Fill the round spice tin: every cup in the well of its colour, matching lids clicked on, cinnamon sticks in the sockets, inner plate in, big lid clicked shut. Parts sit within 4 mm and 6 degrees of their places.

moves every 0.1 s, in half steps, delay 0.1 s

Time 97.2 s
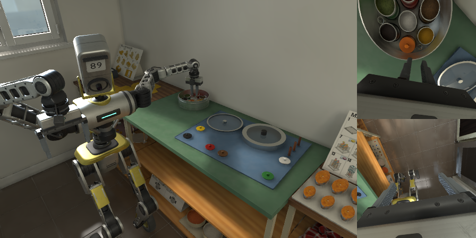C530 R410615406500600500424500435110e344581427 L521677644502600503588500453024e452632622

L560498410505526496500
L562504409505526496500
L562506409505526496500
L560508410504526494510e549502488
L560508410504526494500e557508485
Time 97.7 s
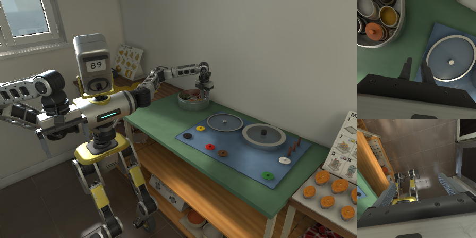C530 R410615406500600500424500435110e344581427 L537675619506599508574501433024e462631620

L562506409504526494500e557506480
L562506409504526494500e562500476
L560508410504526494500e562502472
L562504409503526492500e563504469
L560508410503526492500
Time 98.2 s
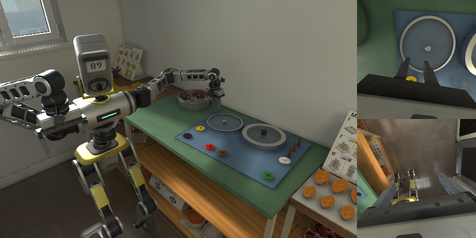C530 R410615406500600500424500435110e344582427 L554677594514599510555500417034e479632614

L561506407503528492500
L562508409503528492500
L561504407503526492500
L561506407503526492500
L561506407501526493500
